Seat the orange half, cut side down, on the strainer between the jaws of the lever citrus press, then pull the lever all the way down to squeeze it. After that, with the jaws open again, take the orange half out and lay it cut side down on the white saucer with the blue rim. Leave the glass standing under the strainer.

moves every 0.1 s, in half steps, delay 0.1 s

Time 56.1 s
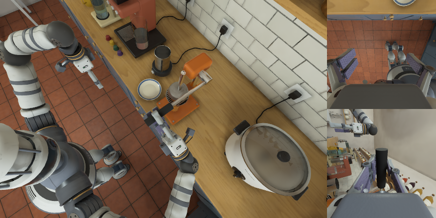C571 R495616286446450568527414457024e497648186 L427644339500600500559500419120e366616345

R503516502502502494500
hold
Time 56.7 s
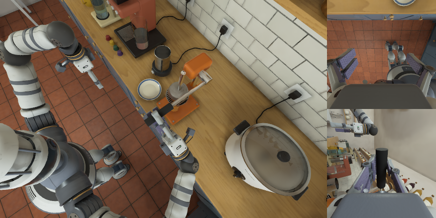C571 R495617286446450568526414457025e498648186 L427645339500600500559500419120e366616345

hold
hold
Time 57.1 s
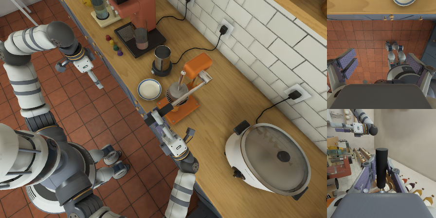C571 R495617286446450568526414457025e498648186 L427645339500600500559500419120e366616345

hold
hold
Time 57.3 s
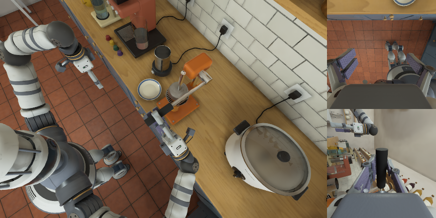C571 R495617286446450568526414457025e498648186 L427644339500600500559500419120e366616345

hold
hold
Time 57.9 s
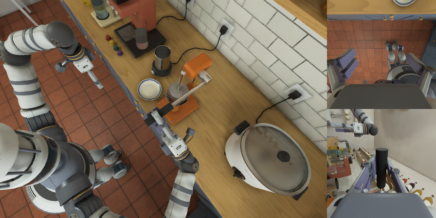C571 R495617286446450568526414457025e498648186 L427644339500600500559500419120e366616345

hold
hold
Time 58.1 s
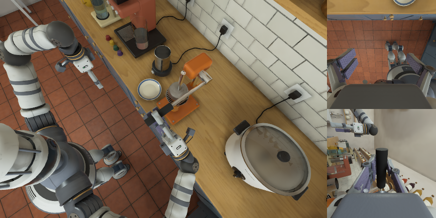C571 R495617286446450568526414457025e498648186 L427644339500600500559500419120e366616345

hold
hold
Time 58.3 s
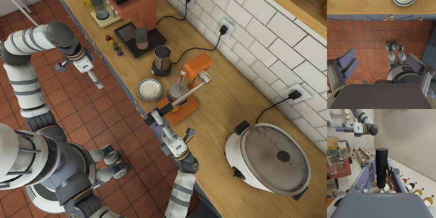C571 R495617286446450568526414457025e498648186 L427644339500600500559500419120e366616345

hold
hold
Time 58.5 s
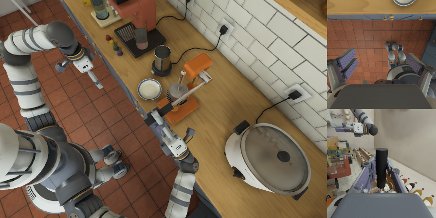C571 R495617286446450568526414457025e498648186 L427644339500600500559500419120e366616345

hold
hold
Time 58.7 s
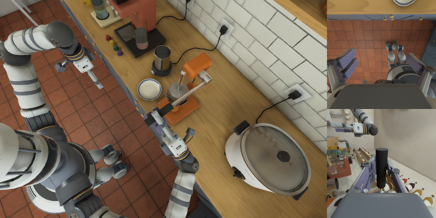C571 R495617286446450568526414457025e498648186 L427644339500600500559500419120e366616345

hold
hold
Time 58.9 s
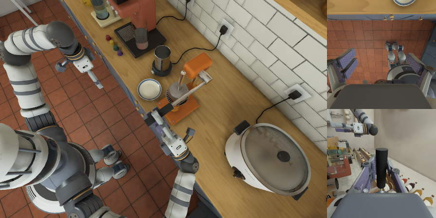C571 R495617286446450568526414457025e498648186 L427644339500600500559500419120e366616345

hold
hold
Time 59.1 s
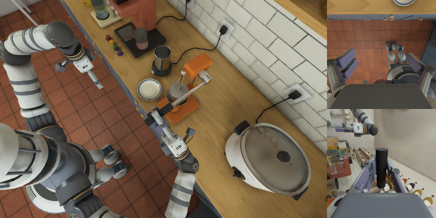C571 R495617286446450568526414457025e498648186 L427644339500600500559500419120e366616345

hold
hold
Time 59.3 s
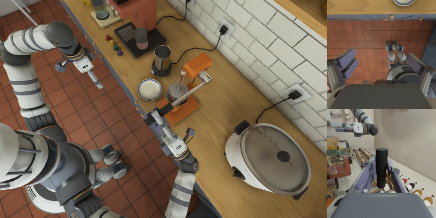C571 R495617286446450567526414457025e498648186 L427644339500600500559500419120e366616345

hold
R503502502498502503500
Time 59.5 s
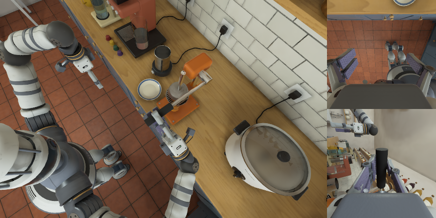C571 R495617286446450567526414457025e498648186 L427644339500600500559500419120e366616345

R503484502493502510506 L504500501
R505458504486500519500 L521500495505502494500
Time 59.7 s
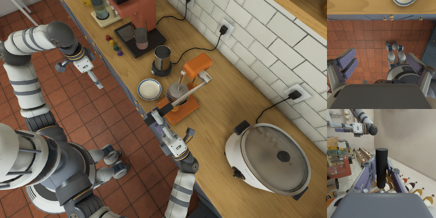C571 R495616286447450568527414458025e497647186 L427644339500600500559500419120e366616345

R506434505485498528500 L540502489509504487494
R511424508487496532500e491478499 L563506481515508479500e521496495
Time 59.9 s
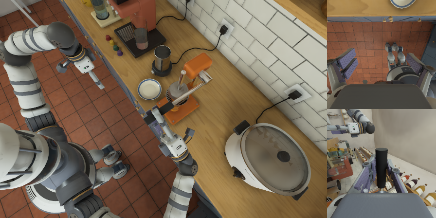C571 R496610286451450571535414463025e496646185 L430644338503600502558500419120e367616344

R516422512492494536500 L582506478517510473491e530504502
R521420515492494539500 L593506473521510468500e541510505
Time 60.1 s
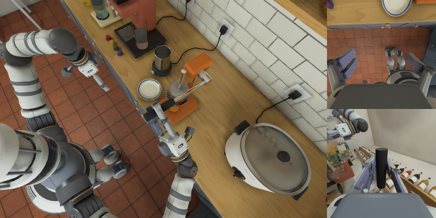C571 R497603287456448573546417468025e495643184 L436645336510599508556501417118e369615344

R526420519494494540500 L597504471522512466493e542510503
R531424522495496538500 L597506471522512466500e544512504
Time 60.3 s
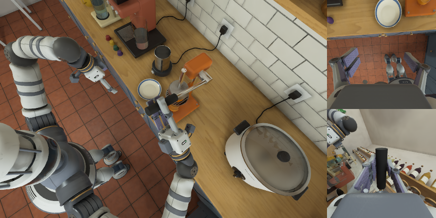C571 R499594289462445574558423473025e494640185 L446645333521597515553501415108e373615344

R537426524494498540500 L598504470520512465497e543512502
R542428528492500541500 L598504470520512465500e541506495
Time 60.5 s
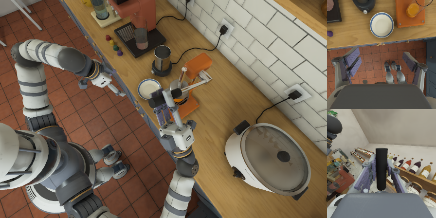C571 R502586291468442575568431475025e494637187 L456645330533592521549502413104e378616344

R545434530494502540500 L595504470520512465496e537502487
R550438533494502540500 L597502468521512464500e534498483
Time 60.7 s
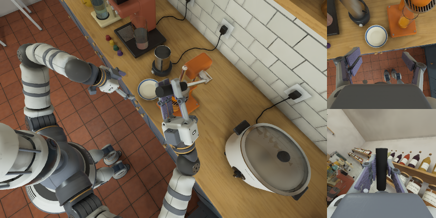C571 R506579294476441577577440478025e493634190 L466646327544586526546503411100e383617343

R555442537492504539500 L598506470523512465496e538500481
R561446542491506540500 L597502468523512465500e540500479
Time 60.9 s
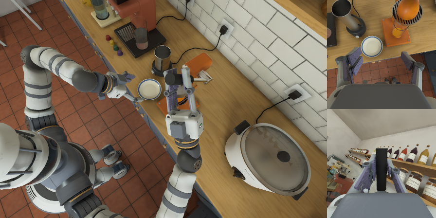C571 R511573298485441579584450479025e491630194 L476646324555578530543505410096e387617341

R564452544491508540500 L597504468522512466496e542504479
R564460544492508539500 L591502469519512467500e542506479
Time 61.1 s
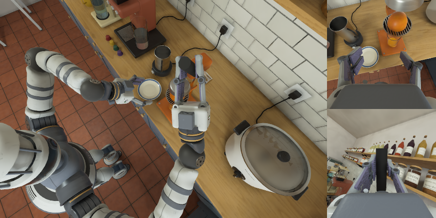C571 R517567302494442582590461479025e489626199 L485646321564569534540507409092e391617338

R564468541492508536535 L585502475518512468500e541508480
R551478532493508527500 L565502478516510474500e533508485
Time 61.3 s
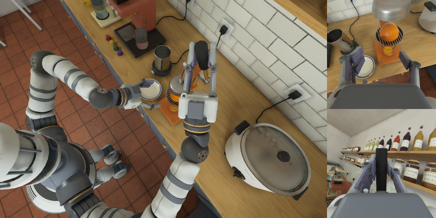C571 R523563307503445583594472478025e487622206 L495646318573559535537509408091e396617336

R536486521496508519500 L543500484510506483500
R519492508499504512500 L521500491
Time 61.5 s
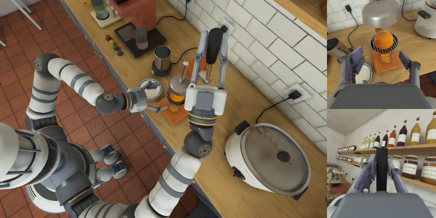C571 R528561310510448585595480477034e484620212 L501647316578552536535511407091e400618334

R506496505 L508500499504502495500
hold
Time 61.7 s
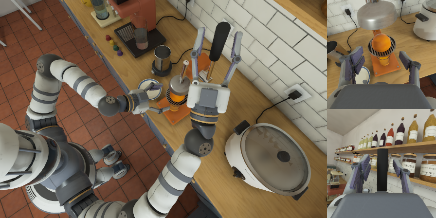C571 R529560310512448585596483476060e483619215 L503646315579549536535511407091e401618333

hold
hold
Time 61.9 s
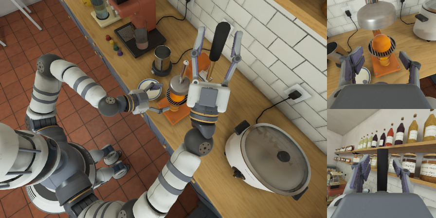C571 R529560311512448585595483476060e483619215 L503647315580548536535512407091e401618333

hold
hold
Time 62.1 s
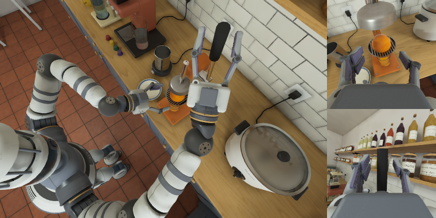C571 R529560311512448585595483476060e483619215 L503647315580548536535512407091e401618333

R501510486500500500503 L519504508
R498522469499502502515 L539508518
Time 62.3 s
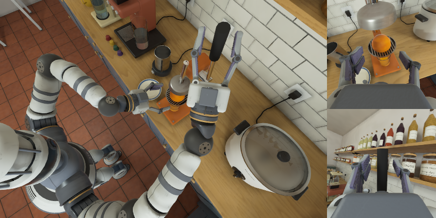C571 R529561311512448585595483476060e483619215 L503647315580548536535512407091e401618333

R496534448 L557512524
R494540437499500502540 L563510526500500500495
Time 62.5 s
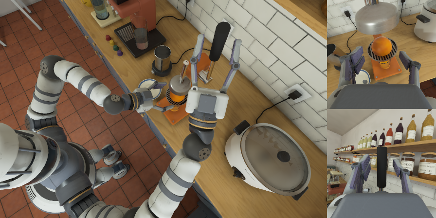C571 R529563306514449585595484475060e484619210 L508648317580549536535512407091e404619332

R490542431499498502540 L554510524
R490540436500498500540 L542508520498500499489
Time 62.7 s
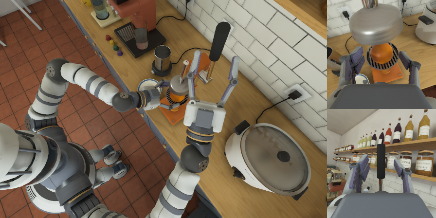C571 R528568299514449585595484474075e486622200 L514648320579549536535512407091e408622331

R489532450498498499534 L533508516e521522498
R495522469498500499500 L526506511
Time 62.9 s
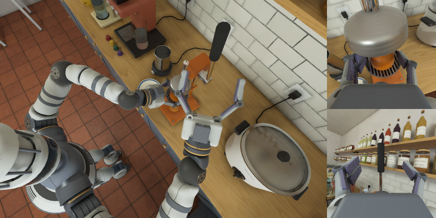C571 R527571293514449585595485474109e488625191 L518649322579549536535511407080e410624330

R498512486 L517504507
L506500502501500498500
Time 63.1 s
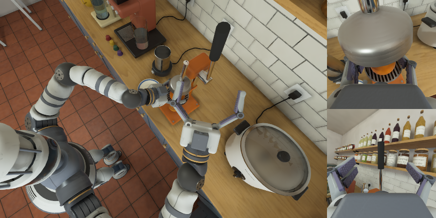C571 R527573290515449585595484474120e488627187 L521650323579549535535511407080e413626330

hold
L500502500500500500480
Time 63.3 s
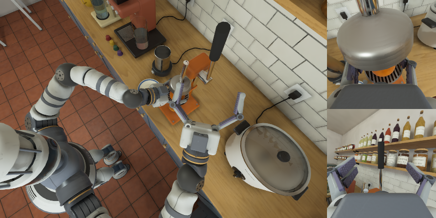C571 R527573290514449585595484474120e488628186 L521650323580549536535511407080e413626329

hold
L500500500
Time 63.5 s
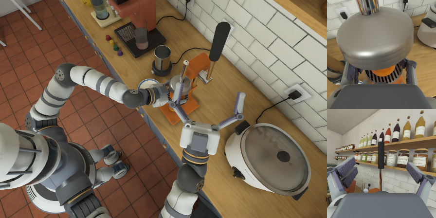C571 R527573290514449585595484475120e488627186 L521650323580549536535511407080e413626329

hold
hold
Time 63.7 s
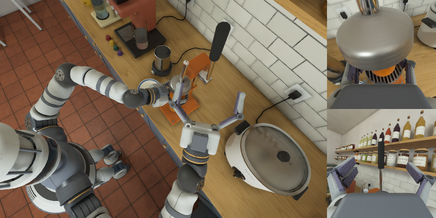C571 R527573290514449585595484475120e488627186 L521650323580549536535511407069e413626329

hold
hold
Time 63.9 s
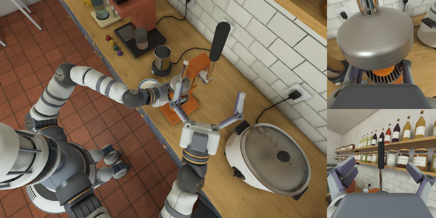C571 R527573290514449585595484475120e488627186 L521650323580549536535511407064e413626329

hold
L490490503500500500495
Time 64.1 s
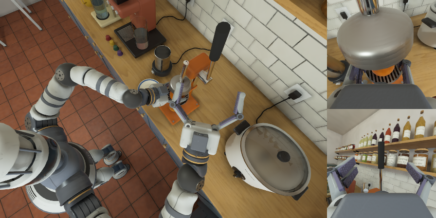C571 R527573290514449585595484475120e488627186 L521650323580549536535511407063e413626329

L477482508
L452482519500502500500
